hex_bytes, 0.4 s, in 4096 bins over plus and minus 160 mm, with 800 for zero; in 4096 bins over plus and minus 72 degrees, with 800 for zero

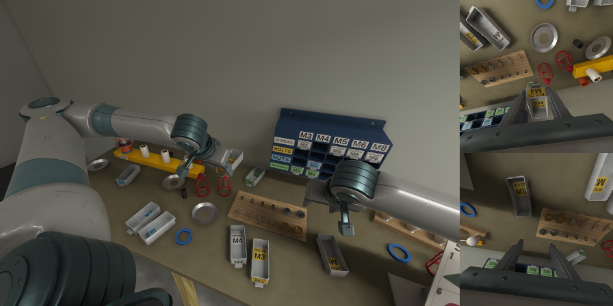R 288 476 395, 16 86 48, -95 0 32, 68. L -26 415 505, 26 83 48, -88 0 48, 51. Base. Head 38 34. Camera 630, 0 56 83, 100 0 0

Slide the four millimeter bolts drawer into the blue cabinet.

BA2A8D6E17D17FD7A17786C32C28897F67E67DEB00800800800800800
